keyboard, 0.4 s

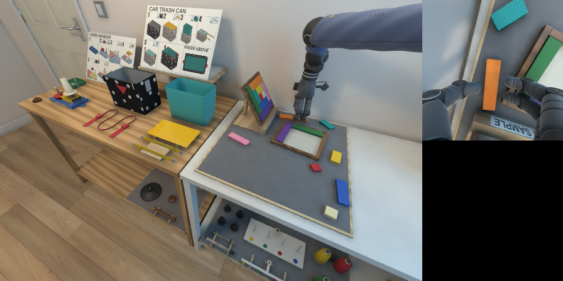R 406 487 738, 2 100 0, -22 1 -98, 42, tips 0 -33 159, 15 31 160, -15 32 160. Base. Camera 529, 0 66 75, 100 0 0

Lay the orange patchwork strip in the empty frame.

> a1 f8 e2 j1
